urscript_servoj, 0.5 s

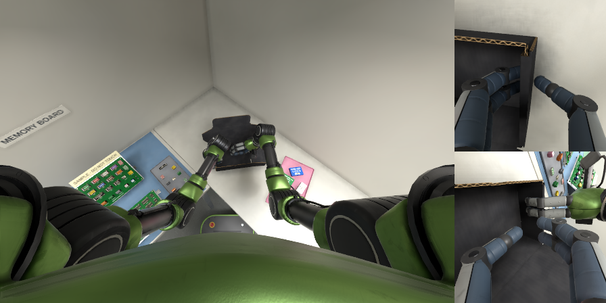R joints -5 10 81 16 -92 -95, 505 -41 117, -14 81 -57, -11 56 82, 19, tips 0 -19 145, 12 17 146, -12 18 146. L joints -26 9 79 -30 -103 -59, 481 75 47, 7 -12 -99, -12 99 -12, 12, tips 0 14 143, 12 -16 145, -12 -15 146. Torso joints 812. Base. Head 0 63. Camera 97 -1 938, 45 0 -89, 0 -100 0
servoj([-0.0844, 0.1788, 1.4159, 0.2709, -1.6026, -1.6563]) # right
rq_move(216) # right
set_thumb([0.000, -0.019, 0.145]) # right
set_index([0.012, 0.017, 0.146]) # right
set_middle([-0.012, 0.018, 0.146]) # right
servoj([-0.4519, 0.1520, 1.3777, -0.5156, -1.7935, -1.0234]) # left
rq_move(230) # left
set_thumb([0.000, 0.014, 0.143]) # left
set_index([0.012, -0.016, 0.145]) # left
set_middle([-0.012, -0.015, 0.146]) # left
set_torso([0.812])
set_base([0.000, 0.000, 0.0000])
set_head([-0.0012, 1.0992])

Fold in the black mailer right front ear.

servoj([0.1066, 0.1215, 1.4997, 0.1610, -1.7522, -1.9829]) # right
rq_move(227) # right
set_thumb([0.000, -0.014, 0.143]) # right
set_index([0.012, 0.013, 0.145]) # right
set_middle([-0.012, 0.012, 0.145]) # right
servoj([-0.4361, 0.1329, 1.5952, -0.4898, -1.7701, -1.3894]) # left
rq_move(181) # left
set_thumb([0.000, 0.028, 0.146]) # left
set_index([0.012, -0.026, 0.146]) # left
set_middle([-0.012, -0.027, 0.146]) # left
set_head([0.0015, 1.0991])
